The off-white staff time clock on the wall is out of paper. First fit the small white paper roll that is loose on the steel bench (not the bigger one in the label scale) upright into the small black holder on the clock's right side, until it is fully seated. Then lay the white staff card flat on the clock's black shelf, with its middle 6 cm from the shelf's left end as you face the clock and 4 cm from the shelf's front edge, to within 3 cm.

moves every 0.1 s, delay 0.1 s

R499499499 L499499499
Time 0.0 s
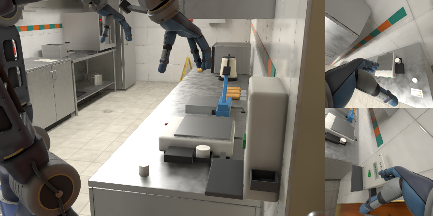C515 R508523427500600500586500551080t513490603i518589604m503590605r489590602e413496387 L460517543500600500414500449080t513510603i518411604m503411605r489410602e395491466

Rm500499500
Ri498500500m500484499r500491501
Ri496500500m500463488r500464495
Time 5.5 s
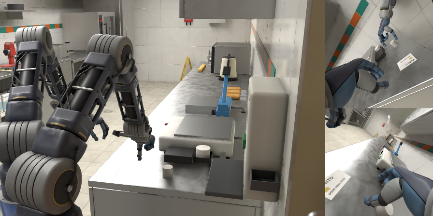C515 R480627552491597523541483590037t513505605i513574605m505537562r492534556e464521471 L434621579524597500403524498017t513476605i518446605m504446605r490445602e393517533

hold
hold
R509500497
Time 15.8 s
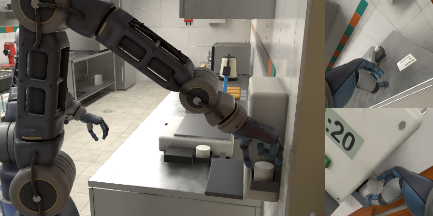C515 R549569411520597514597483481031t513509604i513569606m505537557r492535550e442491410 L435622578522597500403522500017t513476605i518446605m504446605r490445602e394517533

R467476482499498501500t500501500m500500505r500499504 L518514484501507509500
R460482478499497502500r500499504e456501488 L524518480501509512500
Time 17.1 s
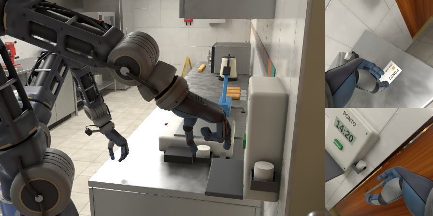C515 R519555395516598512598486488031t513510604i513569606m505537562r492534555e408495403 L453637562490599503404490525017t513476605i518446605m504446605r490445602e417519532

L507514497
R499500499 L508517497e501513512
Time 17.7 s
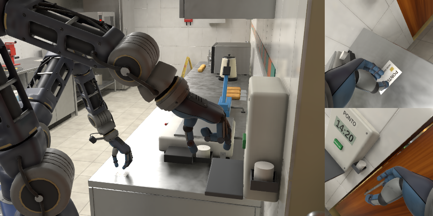C515 R519555395515598512598486488031t513510604i513569606m505537562r492534555e408495403 L456646561490599503404490525017t513476605i518446605m504446605r490445602e418525538

L499507499
L496504500
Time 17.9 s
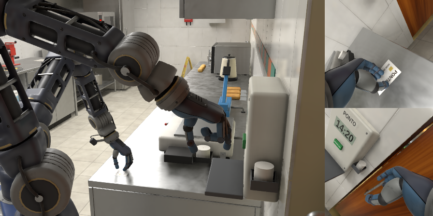C515 R519555395515598512598486488031t513510604i513569606m505537562r492534555e408495403 L457648561490599503404490525017t513476605i518446605m504446605r490445602e418526538

L490503502
L483503503
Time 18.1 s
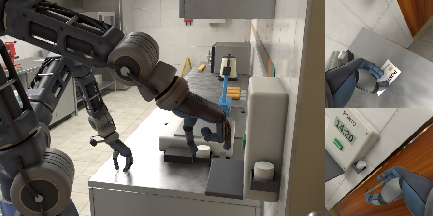C515 R519555395515598512598486488031t513510604i513569606m505537562r492534555e408495403 L457648561491600503404490525017t513476605i518446605m504446605r490445602e418526539

L476503505
L471503506
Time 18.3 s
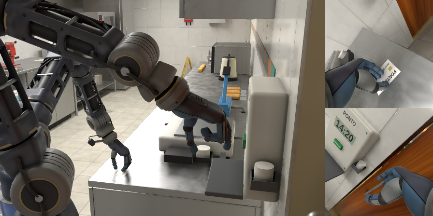C515 R519555395515598512598486488031t513510604i513569606m505537562r492534555e408495403 L454648562491600502404491525018t513476605i518445605m504446605r490445602e416526539

L467503507
L467503507
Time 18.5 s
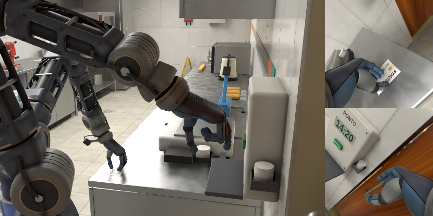C515 R519555395515598512598486488031t513510604i513569606m505537562r492534555e408495403 L447648564491600502404491525018t513476605i518445605m504446605r490445602e412526540

L469503507
L473503506e486502504
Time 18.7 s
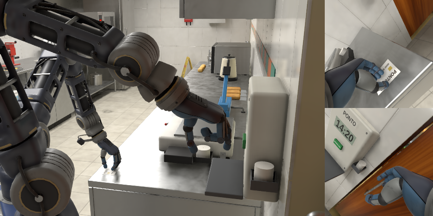C515 R519555395515598512598486488031t513510604i513569606m505537562r492534555e408495403 L441648565491600502404491525018t513476605i518445605m504446605r490445602e409526540

L477503504e488502503
L482503503e492502502
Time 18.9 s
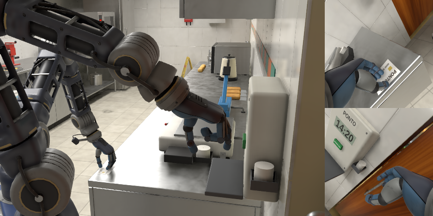C515 R519555395515598512598486488031t513510604i513569606m505537562r492534555e408494403 L436648567491600502404491525018t513476605i518445605m504446605r490445602e407526541

L487503502e495502502
hold
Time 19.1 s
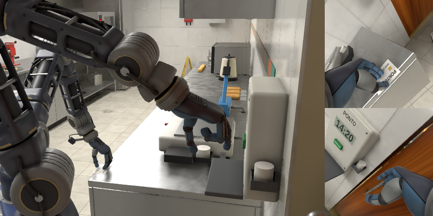C515 R519555395515598512598486488031t513510604i513569606m505537562r492534555e408494403 L434648567491600502404491525018t513476605i518445605m504446605r490445602e406526541

hold
hold
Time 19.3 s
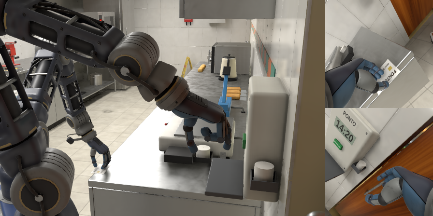C515 R519555395516598512598486488031t513510604i513569606m505537562r492534555e408494403 L433648568491600502404491525017t513476605i517446605m504446605r490445602e405526541

hold
L496500500499500498500
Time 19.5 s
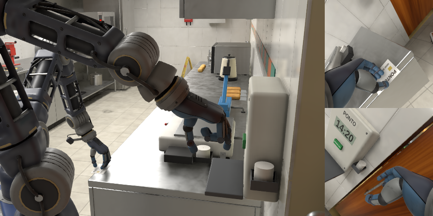C515 R519555395515598512598486488031t513510604i513569606m505537562r492534555e408494403 L433648568491600502404491525017t513476605i517446605m504446605r490445602e405526541

L495497500498500493500i501499501
L494495500498500489500
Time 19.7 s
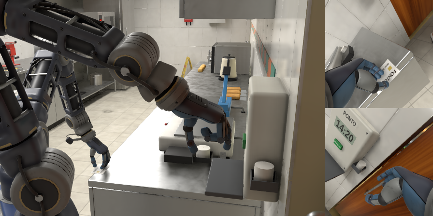C515 R519555395515598512598486488031t513510604i513569606m505537562r492534555e408494403 L432647568495600501403495526018t513476605i518445606m504446605r490445602e403527541

L492494501497500485500
R499499499 L489497501496500483500i499500500
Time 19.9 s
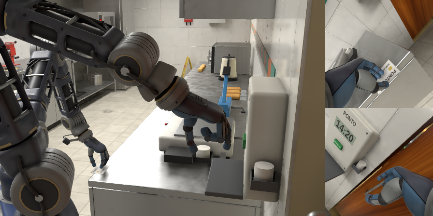C515 R519555395515598512598486488031t513510604i513569606m505537562r492534555e408494403 L431646568506600498403506526018t512476605i518445606m504446605r490445602e397529543

L488500501496500483500
L488502501496500483500
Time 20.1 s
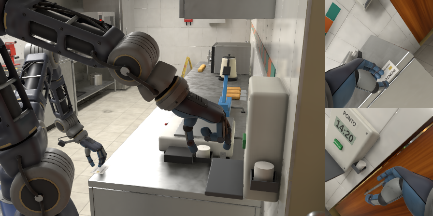C515 R519555395515598512598486488031t513510604i513569606m505537562r492534555e408494403 L429646568518598495405519525018t513476605i518445606m504446605r490445602e391533545

L489503501496500482500
L492503500496500482500
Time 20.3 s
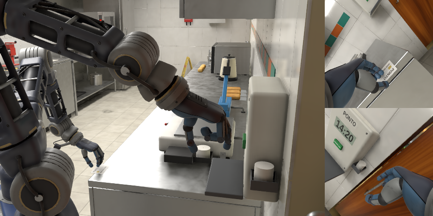C515 R519555395515598512598486488031t513510604i513569606m505537562r492534555e408494403 L427647568530595492408531524018t513476605i517445606m504446605r490445602e385538547

L494503500495500483500
L495503500495500483500e475530506
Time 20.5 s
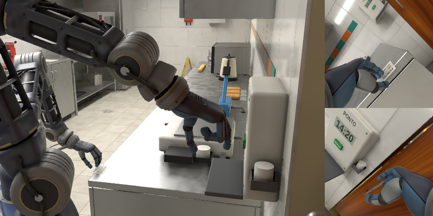C515 R519555395515598512598486488031t513510604i513569606m505537562r492534555e408494403 L427647568539591490412541524018t513476605i517445606m504446605r490445602e382541548

L496504500496500482500
L497504500496500482500
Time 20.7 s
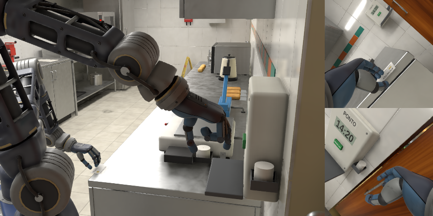C515 R519555395515598512598486488031t513510604i513569606m505537562r492534555e408495403 L426648569551585486418552522018t513476605i517445606m504446605r490445602e377547549

L498504500496500483500
L498504499496500483500
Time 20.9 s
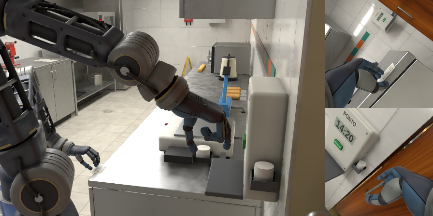C515 R519555395515598512598486488031t513510604i513569606m505537562r492534555e408495403 L426649569563575483427566519018t513476605i517445606m504446605r490445602e371558551

L498504499496500483500
L499504499495500483500
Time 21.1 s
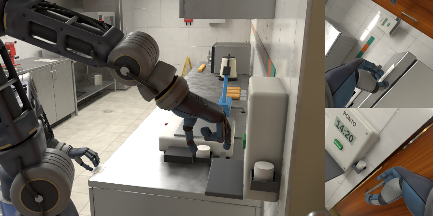C515 R519555395515598512598486488031t513510604i513569606m505537562r492534555e408495403 L426650569572566481436575517018t513476605i517445606m504446605r490445602e368565552

L501504499495500483500
L503503498496500483500
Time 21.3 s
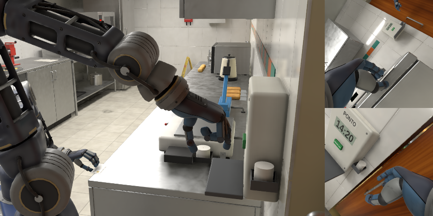C515 R519555395515598512598486488031t513510604i513569606m505537562r492534555e408495403 L426650568578559479443581515018t513476605i517445606m504446605r490445602e367569552

L505502498497500484500
L505502498497499488500
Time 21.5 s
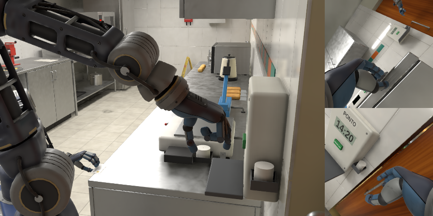C515 R519555395515598512598486488031t513510604i513569606m505537562r492534555e408495403 L428651568586545477456589512018t513476605i517445606m504446605r490445602e365580552

L504501498498499491500
L502500498499500495500
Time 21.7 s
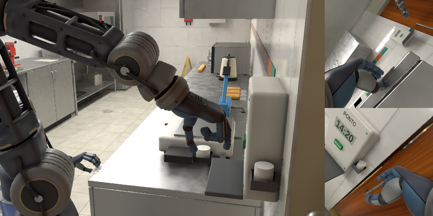C515 R519555395515598512598486488031t513510604i513569606m505537562r492534555e408495403 L429651568588540477461591510018t513476605i517445606m504446605r490445602e365582552

hold
hold
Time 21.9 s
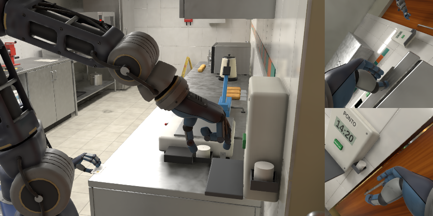C515 R519555395515598512598486488031t513510604i513569606m505537562r492534555e408495403 L429651568590538476464593510018t513476605i517445606m504446605r490445602e365585552

Lt500494500i500507500m500504501r500505500
hold
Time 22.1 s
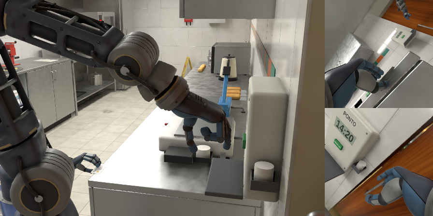C515 R519555395515598512598486488031t513510604i513569606m505537562r492534555e408495403 L429651568590538476464593510018t513476605i517445606m504446605r490445602e365585552

Lt500494499i500508499m500504500r500505500
Lt500494499i500508499m500506499r500505500
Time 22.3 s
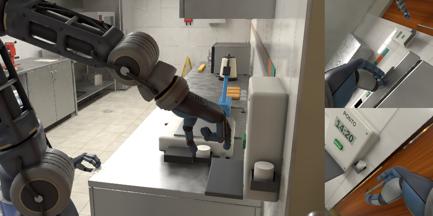C515 R519555395515598512598486488031t513510604i513569606m505537562r492534555e408495403 L429651568590538476464593510007t513471605i517452606m504449606r490449602e365585552

Lt500495500i500507500m500506500r500505500
Li500503500r500505500
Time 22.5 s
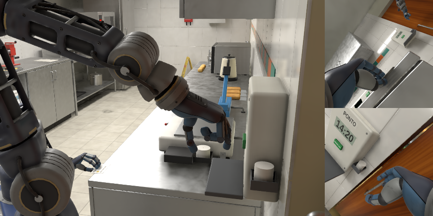C515 R519555395516598512598486488031t513510604i513569606m505537562r492534555e408495403 L429651568590538476464593510001t513468604i517454606m504453605r490452602e365585552

Lt500496500i500500499m500505500r500505500
Lt500497498i500505498m500501499r500508500
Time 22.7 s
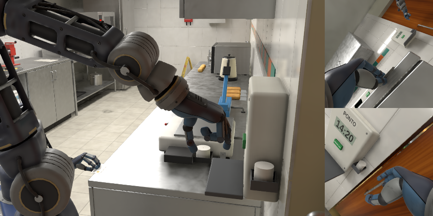C515 R519555395516598512598486488031t513510604i513569606m505537562r492534555e408495403 L429651568590538476464593510000t513467605i517455606m504454606r490455602e365585552

Lt501490496i500508497m500502498
Lt502484493i499511496m500503497r500503498
